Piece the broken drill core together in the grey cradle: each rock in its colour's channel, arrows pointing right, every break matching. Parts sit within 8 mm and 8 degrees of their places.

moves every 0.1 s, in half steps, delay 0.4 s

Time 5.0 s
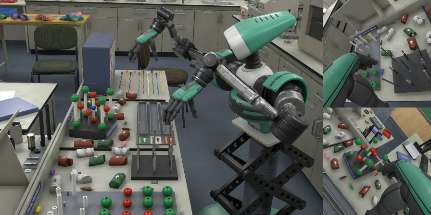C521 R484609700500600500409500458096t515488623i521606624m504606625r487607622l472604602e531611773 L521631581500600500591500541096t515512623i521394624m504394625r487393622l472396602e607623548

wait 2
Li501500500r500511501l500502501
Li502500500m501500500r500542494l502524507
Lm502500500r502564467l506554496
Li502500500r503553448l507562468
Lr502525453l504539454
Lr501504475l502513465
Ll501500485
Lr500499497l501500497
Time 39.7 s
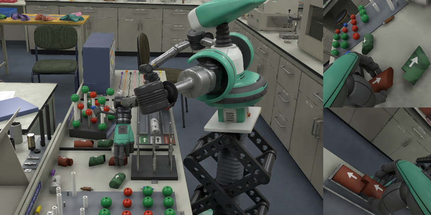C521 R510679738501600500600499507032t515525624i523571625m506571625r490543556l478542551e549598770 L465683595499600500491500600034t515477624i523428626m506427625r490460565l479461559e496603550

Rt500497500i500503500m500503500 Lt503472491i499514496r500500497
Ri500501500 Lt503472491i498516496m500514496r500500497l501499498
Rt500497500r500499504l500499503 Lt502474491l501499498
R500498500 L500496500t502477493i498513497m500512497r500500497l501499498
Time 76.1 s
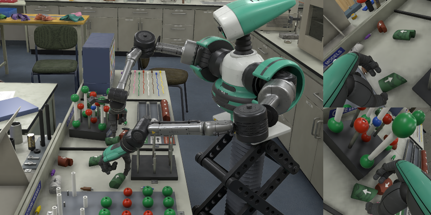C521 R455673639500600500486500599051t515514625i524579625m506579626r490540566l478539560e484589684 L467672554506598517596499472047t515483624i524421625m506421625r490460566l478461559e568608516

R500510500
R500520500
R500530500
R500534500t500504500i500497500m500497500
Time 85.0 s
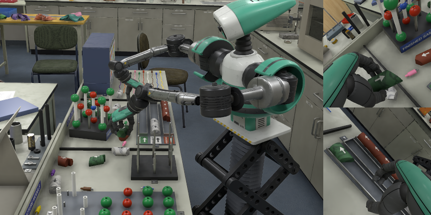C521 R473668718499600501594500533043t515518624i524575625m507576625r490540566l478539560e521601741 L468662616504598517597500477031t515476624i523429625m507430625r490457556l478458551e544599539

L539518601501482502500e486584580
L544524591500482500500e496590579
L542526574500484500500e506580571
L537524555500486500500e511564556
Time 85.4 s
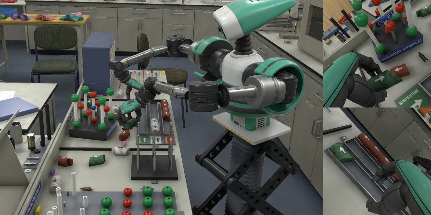C521 R473668718499600501594500533043t515518624i524575625m507576625r490540566l478539560e521601741 L474663641502599517599500488031t515476624i524430625m506430625r490457556l478458551e537602554

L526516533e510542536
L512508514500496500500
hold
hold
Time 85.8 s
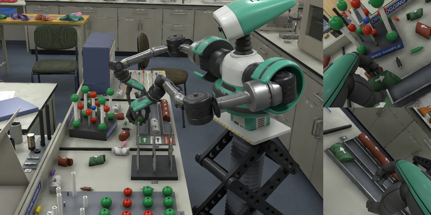C521 R473668718499600501594500533043t515518624i524575625m507576625r490540566l478539560e521601741 L481667658500598517600500499031t515476624i524430625m506430625r490457556l478458551e536619570

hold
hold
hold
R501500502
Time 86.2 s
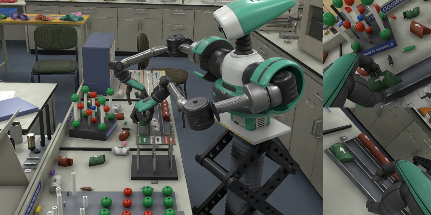C521 R473668718499600501594500533043t515518624i524575625m507576625r490540566l478539560e521601741 L485670664499598517600500505031t515476624i524430625m506430625r490457556l478458551e537625574

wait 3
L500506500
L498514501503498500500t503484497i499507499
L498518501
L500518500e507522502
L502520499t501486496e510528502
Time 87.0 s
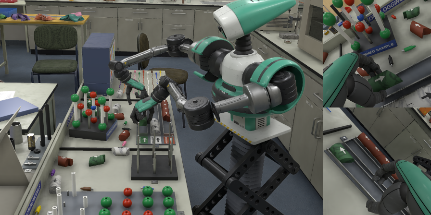C521 R473668718499600501594500533043t515518624i524575625m507576625r490540566l478539560e521601741 L485670664499598517600500504031t515476624i524430625m506430625r490457556l478458551e537625574

L502522499t500488497i499506499m500506498e513528502
L500520497t500490497i499505499m500505498e511524501
L502518496t500493498i500504499m500503499e512522498
L502514493t500497500i500501500m500501500
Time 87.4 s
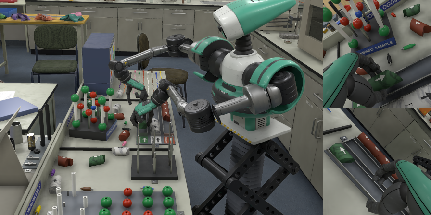C521 R473668718499600501594500533043t515518624i524575625m507576625r490540566l478539560e521601741 L485674664499598519600500505031t516475625i524429626m506430625r490457556l478458551e538627575

L500508494t501500500i500499500m500499500
Lt501501500i500498500
Lt500501500i500498500m500497501
Lt500501500i500497500m500497501
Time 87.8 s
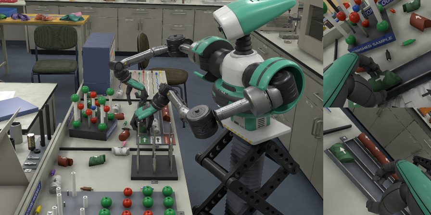C521 R473668718499600501594500533043t515518624i524575625m507576625r490540566l478539560e521601741 L485678664499598519600500505032t515476624i523429626m506430625r490457556l478458551e540633575

L500504497t500503500i500497500m500494501
hold
R499498496500498500500t500497500i500503500m500502500 L500502497t500502500m499493501
R496494480500492500500t500496500i500505500m500504500 L499492496m499493501
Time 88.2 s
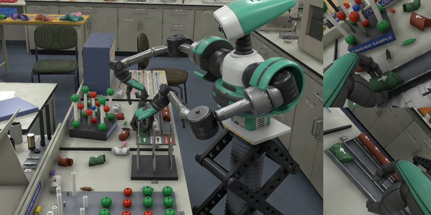C521 R473668718499600501594500533043t515518624i524575625m507576625r490540566l478539560e521601741 L485679664498598519600501505036t516479625i524427626m506429624r490457556l478458551e541633574

R492492460500484500500t500496500 L500478494t500501500m500498501r500502502l500501502
R490490448500480500500 L500468494t499501500m501502500r500501504l500501503
R489492447500480500500 L502466493r500502507l501502506
R490494448498480501500 L499464493l500501504
